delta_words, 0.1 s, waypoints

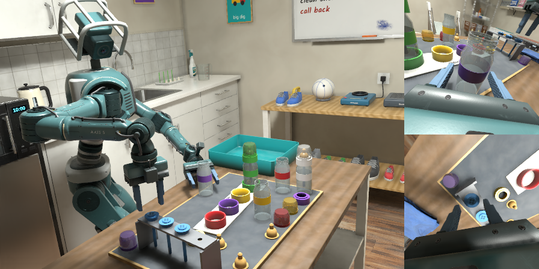R -181 466 929, -1 100 0, 88 1 48, 52. L -33 561 1250, 25 19 -95, -96 -1 -26, 79. Base. Camera 1421, -2 29 96, 100 8 0

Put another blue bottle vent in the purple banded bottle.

R down 5 near 2 tipaway 0 L right 0 ccw 1 B500500500
